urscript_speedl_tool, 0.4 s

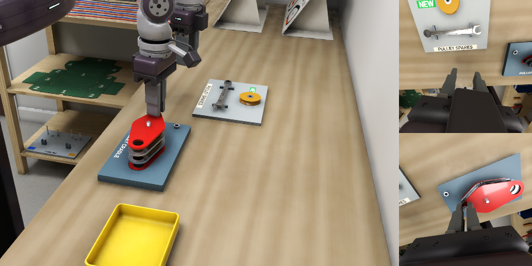R -76 428 806, -1 100 0, -39 0 -92, 12. L -16 392 1012, -1 100 0, -45 0 -89, 40. Base. Camera 517, 2 52 86, 100 -4 0

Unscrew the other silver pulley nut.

speedl(in_tool([0.001, 0.000, 0.000, 0.01, 0.00, -0.89]), a=5) # right
rq_move(255) # right
speedl(in_tool([0.000, 0.000, 0.000, 0.00, 0.00, 0.00]), a=5) # left
rq_move(146) # left
set_base([0.000, 0.000, 0.000])
